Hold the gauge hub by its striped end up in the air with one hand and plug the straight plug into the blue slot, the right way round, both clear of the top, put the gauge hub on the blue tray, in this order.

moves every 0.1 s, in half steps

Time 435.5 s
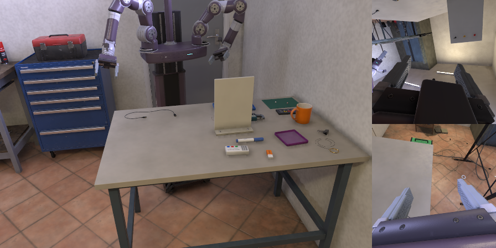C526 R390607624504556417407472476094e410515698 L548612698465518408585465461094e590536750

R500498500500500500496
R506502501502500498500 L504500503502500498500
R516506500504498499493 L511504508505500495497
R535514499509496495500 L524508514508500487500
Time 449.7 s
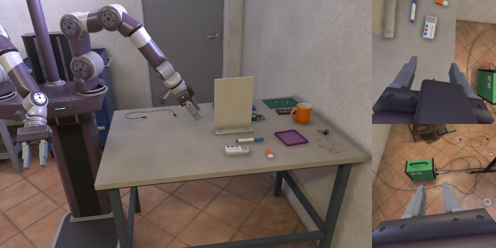C526 R379622437517564425403500478036e331535508 L511624525554584500500500400070e433524533

B509501500
B508500500
B507500500
B507501500
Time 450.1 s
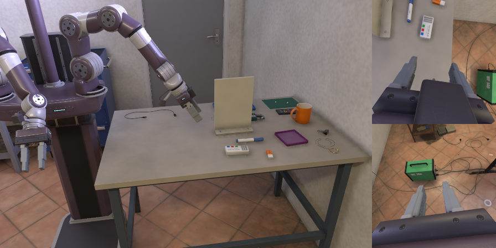C526 R379622432517565426403500478036e331535505 L512624521554584500500500400070e434524530

B506501500
B505500500
B504500500
B504500500
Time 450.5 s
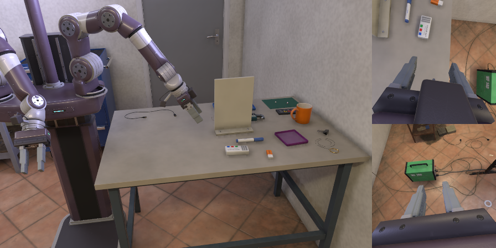C526 R380622430517564426403500478036e332535502 L512624519554584500500500400070e434524528

hold
B502500500
hold
hold
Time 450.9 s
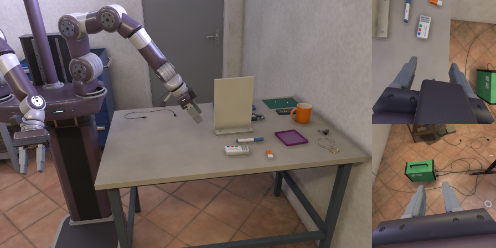C526 R380622429517564425403500478036e332535502 L512624518554584500500500400070e434524527

hold
hold
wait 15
L508506503
L521516507
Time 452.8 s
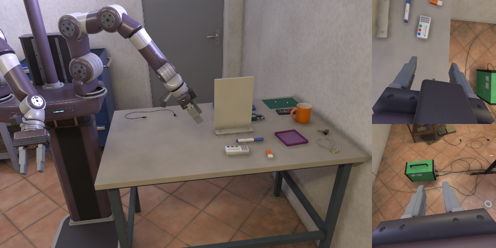C526 R380622429517564425403500478036e332535502 L513624518554584500500500400070e435525527

L542532514
L562546519
L576556521500502500500
L581560524
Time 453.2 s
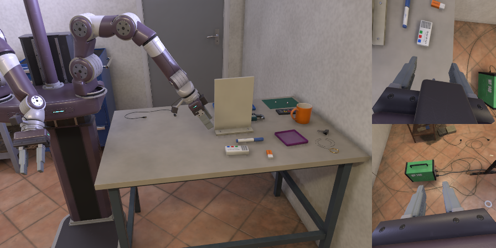C526 R380622429517564426403500478036e332535502 L526634522553585500500500400070e449533527

L581560524
L581556524
L572548522500500498500
L560542519
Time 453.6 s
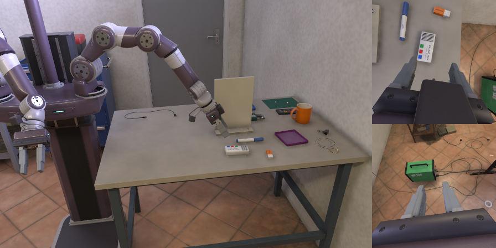C526 R380622429517564426403500478036e332535502 L543647527553585500500500400070e467545529

L554536516
L543526512
L529518508
L521512507
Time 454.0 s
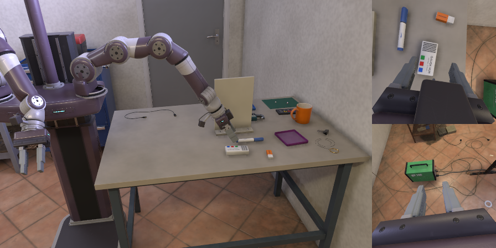C526 R380622429517564426403500478036e332535502 L552654529553585500500500400070e475552530

L519512507500502500500
L521512507
Re499506504 L523512505e505536507
L523516505
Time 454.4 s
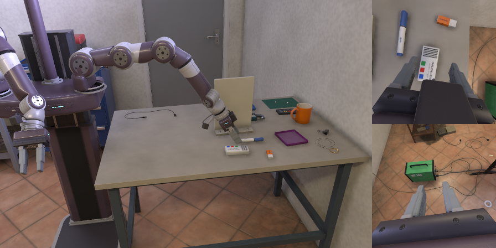C526 R380622429517564425403500478036e332535501 L556657530554584501499501400070e478557531

L521514507
L521508507
L512508504
hold
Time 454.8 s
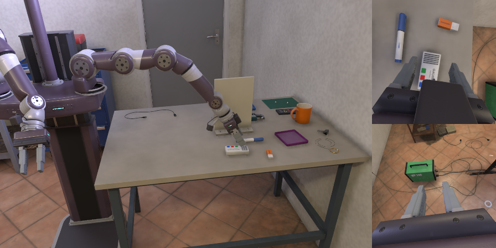C526 R380622429517564425403500478036e332535502 L560661532553585500499500400070e479564532

L498498500
hold
hold
hold
L498496502
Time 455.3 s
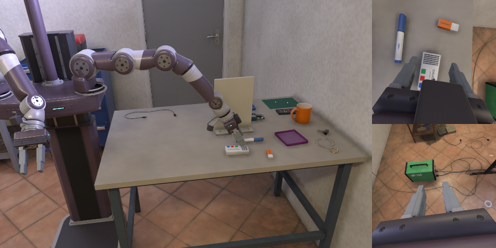C526 R380622429517564425403500478036e332535502 L561661532553585500499500400070e479564532

hold
hold
L498496500
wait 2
L500506502498500500497
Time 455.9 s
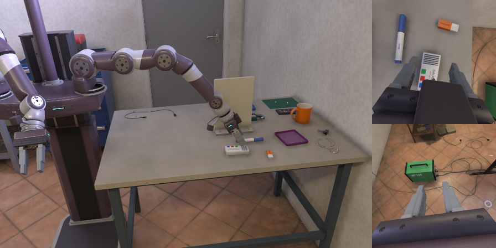C526 R380622429517564425403500478036e332535502 L561660532553585500499500400069e479564532

L501516504
L505528505500500500500
L507534505
L508532503
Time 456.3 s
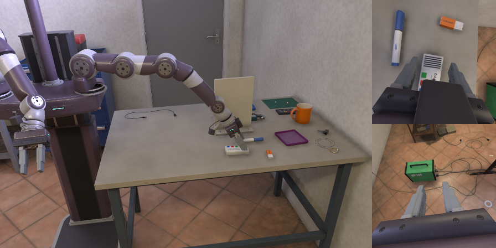C526 R380622429517564425403500478036e332535502 L562666532553585499499500400067e479572533

L506528501
L506526501
L504524501
L504518501
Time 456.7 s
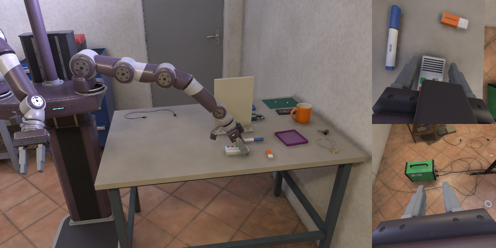C526 R380622429517564425403500478036e332535502 L564673533553585499499500400067e477582533

L502512500e498528500
hold
hold
hold
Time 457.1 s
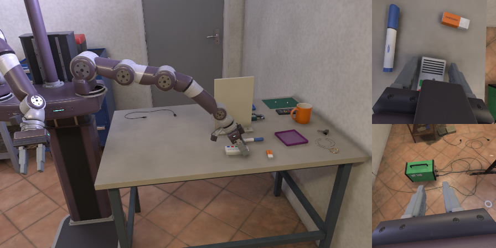C526 R380622429517564425403500478036e331536502 L565674533553585499499500400067e477585533

hold
L498498500500500500460
L498498500500500500460
L496498501500500500460
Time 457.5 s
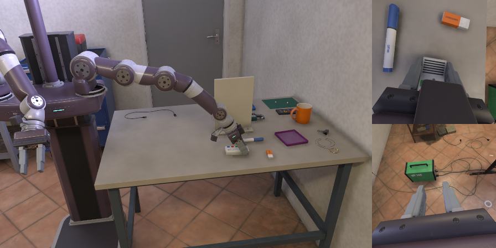C526 R380622429517564425403500478036e331536502 L565674533553585499499500400049e477585533

L496498501500500500490
L496496499500500500490
L498488500498500500490
L496474499
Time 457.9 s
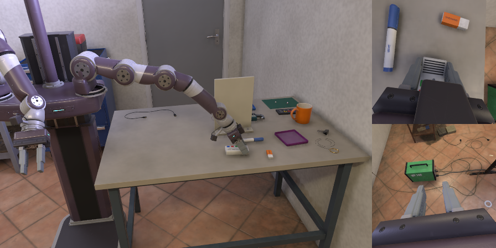C526 R380622429517564425403500478036e331536502 L565673533553585499499499400049e477584533

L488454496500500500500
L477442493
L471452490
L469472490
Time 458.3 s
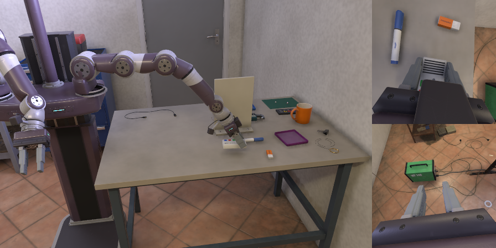C526 R380622429517564425403500478036e331536502 L560664531553585499499500400049e479568532

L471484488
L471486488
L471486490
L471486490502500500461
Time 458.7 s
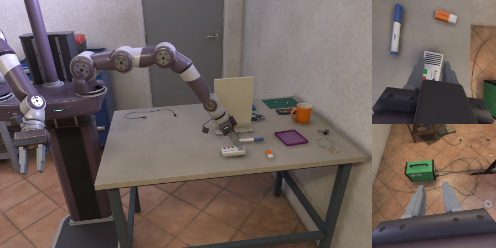C526 R380622429517564425403500478036e331536502 L555661529553585499499499400039e478561531

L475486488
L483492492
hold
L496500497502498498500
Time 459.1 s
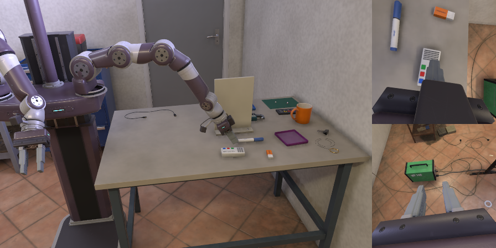C526 R380622429517564425403500478036e331536502 L553660527553585499498499400000e477558530

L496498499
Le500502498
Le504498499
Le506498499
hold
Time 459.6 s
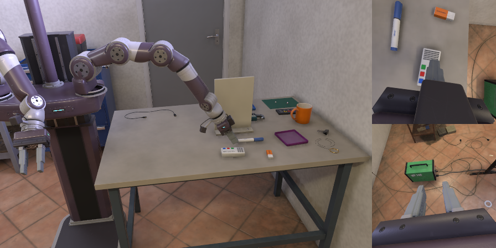C526 R380622429517564425403500478036e331536502 L553660527553585499499500400000e476559530

hold
L498496500500500500540
L498496500500500500540
L496498499500500500540
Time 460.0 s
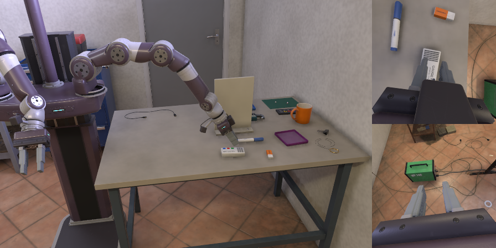C526 R380622429517564425403500478036e331536502 L553660527553585499499500400040e476559530

L496498499500500500540
hold
hold
hold
L500502502
